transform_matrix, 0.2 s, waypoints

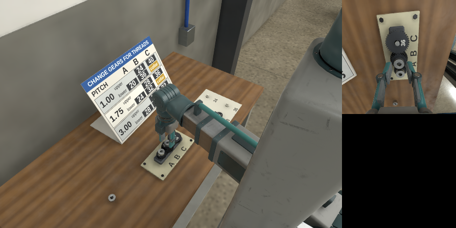R 163 531 87, 0 0 -100, -4 -100 0, 34. Camera -281 200 833, 56 39 -73, 58 -82 1
matrix: 0.999 -0.042 -0.003 0.163 -0.042 -0.999 0.001 0.531 -0.003 -0.001 -1.000 0.087; gripper: 0.034

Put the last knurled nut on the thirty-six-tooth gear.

matrix: 0.984 0.179 -0.003 0.120 0.179 -0.984 0.001 0.538 -0.003 -0.001 -1.000 0.104; gripper: 0.043
